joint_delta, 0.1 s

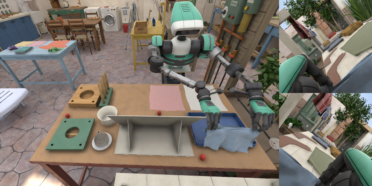R joints 102 5 -94 54 -155 45 -106, 800 41 138, 55 4 -83, 83 9 55, 0, tips 15 33 124, 19 46 124, 5 45 124, -12 47 121, -27 80 109. L joints 75 36 -45 70 43 -37 15, 802 234 140, 54 -9 -84, -82 17 -54, 0, tips 11 -43 124, 21 -52 126, 4 -63 124, -12 -51 122, -28 -54 109. Torso joints 163. Base. Camera 1206 -295 696, -77 -5 -63, -3 100 -3

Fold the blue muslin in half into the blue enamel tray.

R492547492605466549546500t501513496i500492497m500497499r500500500l500500500 L447541514588466488551500t506483493i499513495m501501500r500500500l500500500 B500500500
